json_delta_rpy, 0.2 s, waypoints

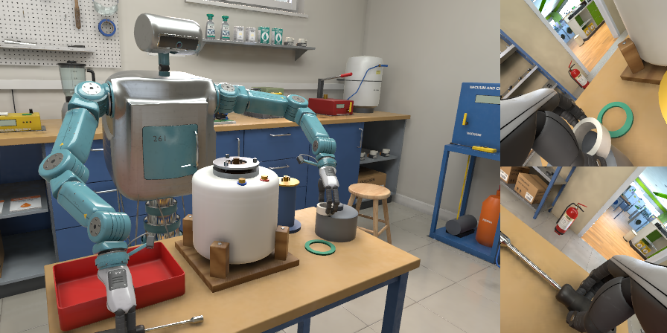R 683 -289 718, 0 0 -100, 99 -14 0, 23, tips 16 27 124, 21 64 125, 4 66 125. L 509 409 809, 5 -8 -100, -93 35 -8, 52, tips 15 -11 124, 21 -78 125, 4 -78 125. Base. Camera 1331 -402 1243, -82 51 -26, 52 86 3

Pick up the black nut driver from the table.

{"right": {"position": {"x": 0.6, "y": 0.8, "z": 17.0}, "grip": 0.09, "thumb": {"thumb_x": 2.7, "thumb_y": 26.5, "thumb_z": -9.6}, "index": {"index_x": -0.7, "index_y": -17.0, "index_z": -6.0}, "middle": {"middle_x": 1.1, "middle_y": -11.1, "middle_z": -4.0}}, "left": {"position": {"x": -1.3, "y": -0.5, "z": -3.1}, "rotation": {"roll": 0.0, "pitch": 0.4, "yaw": -0.1}, "grip": 0.38, "thumb": {"thumb_x": 1.3, "thumb_y": -29.0, "thumb_z": -5.0}, "index": {"index_x": -0.8, "index_y": 17.0, "index_z": -2.9}, "middle": {"middle_x": 0.8, "middle_y": 11.1, "middle_z": -2.9}}}
